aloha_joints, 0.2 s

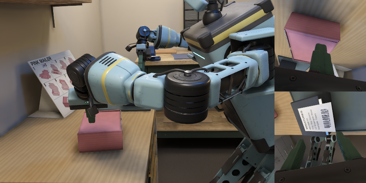R joints 149 102 -108 106 -62 92 -159, 359 -479 164, 11 53 -84, -17 -83 -54, 62. L joints 111 48 -79 93 -72 74 -46, 556 179 135, 2 -53 -85, 100 3 1, 0. Torso joints 390. Base. Camera 435 1101 457, -3 -97 -25, -100 4 -4
[1.944, 0.837, -1.371, 1.617, -1.256, 1.287, -0.807, 0.00, 2.593, 1.783, -1.886, 1.854, -1.075, 1.613, -2.776, 0.57, 0.390, 0.000, 0.000, 0.000]

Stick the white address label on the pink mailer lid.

[1.944, 0.836, -1.371, 1.616, -1.255, 1.287, -0.808, 0.00, 2.529, 1.756, -1.956, 1.858, -1.092, 1.484, -2.816, 0.57, 0.390, 0.000, 0.000, 0.000]
